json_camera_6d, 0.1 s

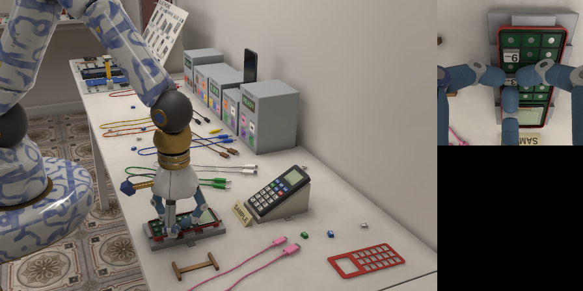R -83 166 875, 0 90 44, 14 -44 89, 13, tips 0 -14 132, 13 7 132, -12 7 133. Base. Camera 567, 0 -89 -45
{"arm": {"position": [-0.083, 0.166, 0.875], "rotation": [-0.991, -0.063, 0.120, 0.136, -0.439, 0.888], "gripper": 0.013, "thumb": [0.000, -0.014, 0.132], "index": [0.013, 0.007, 0.132], "middle": [-0.012, 0.007, 0.133]}, "base": [0.000, 0.000, 0.000]}

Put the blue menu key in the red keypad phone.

{"arm": {"position": [-0.083, 0.166, 0.875], "rotation": [-0.991, -0.063, 0.120, 0.136, -0.439, 0.888], "gripper": 0.017, "thumb": [0.000, -0.017, 0.132], "index": [0.014, 0.008, 0.132], "middle": [-0.014, 0.008, 0.133]}, "base": [0.000, 0.000, 0.000]}
